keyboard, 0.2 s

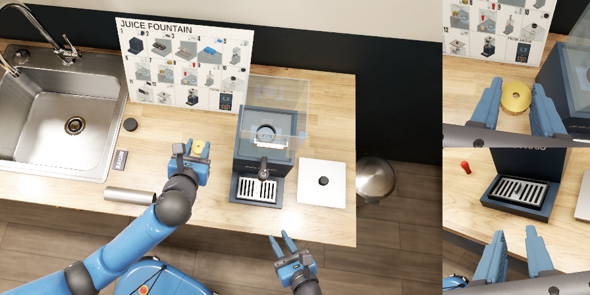R 141 884 23, -30 58 76, 93 0 37, 26. L -79 760 256, 16 57 80, 98 0 -19, 37. Base. Camera 992, -2 95 32, 100 2 0

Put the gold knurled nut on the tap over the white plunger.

L> d42 r25 s28 e3 x37
